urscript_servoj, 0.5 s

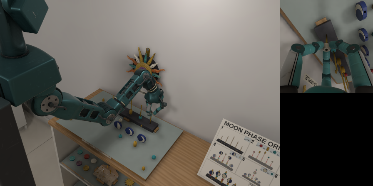R joints 13 43 79 -27 -91 -142, 604 -173 128, 0 0 -100, -52 85 0, 14, tips 0 -16 151, 14 8 151, -13 8 152. Torso joints 663. Base. Camera -302 -552 952, 72 37 -58, 50 -86 8
servoj([0.2265, 0.7501, 1.3706, -0.4790, -1.5875, -2.4849])
rq_move(230)
set_thumb([0.000, -0.016, 0.151])
set_index([0.014, 0.008, 0.151])
set_middle([-0.013, 0.008, 0.152])
set_torso([0.663])
set_base([0.000, 0.000, 0.0000])

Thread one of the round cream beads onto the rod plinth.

servoj([0.2269, 0.7425, 1.3640, -0.4787, -1.5747, -2.4786])
rq_move(255)
set_thumb([0.000, -0.006, 0.146])
set_index([0.000, -0.001, 0.143])
set_middle([0.002, -0.001, 0.143])
set_base([0.000, 0.000, -0.0003])
